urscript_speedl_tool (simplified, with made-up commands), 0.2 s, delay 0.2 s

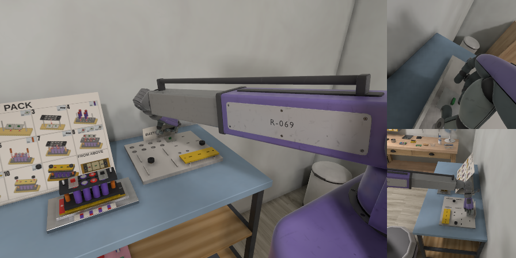R -114 457 934, -11 97 20, 88 1 47, 23, tips 17 19 106, 16 78 106, 7 36 87, -9 32 79, -18 32 70. Base. Camera 1317, 0 42 91, 100 0 0

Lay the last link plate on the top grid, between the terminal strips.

speedl(in_tool([0.001, 0.001, 0.002, 0.00, 0.02, 0.00]), a=5)
rq_move(192)
set_thumb([0.000, 0.000, 0.000])
set_index([0.000, 0.000, 0.000])
set_middle([0.000, 0.000, 0.000])
set_ring([0.000, 0.000, 0.000])
set_little([0.000, 0.000, 0.000])
set_base([0.000, 0.000, 0.00])
